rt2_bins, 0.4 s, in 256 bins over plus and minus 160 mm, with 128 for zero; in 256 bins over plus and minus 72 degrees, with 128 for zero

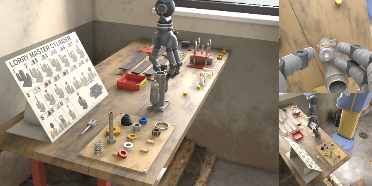R 705 -222 121, -4 2 -100, -72 69 4, 38, tips 0 -30 177, 15 31 178, -15 29 178. Base. Camera 775 1106 629, 2 -91 -41, -100 -3 2

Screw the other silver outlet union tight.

0 128 129 128 128 128 155 193 128 128 128 128 128 128 128 128 128 128 128 128
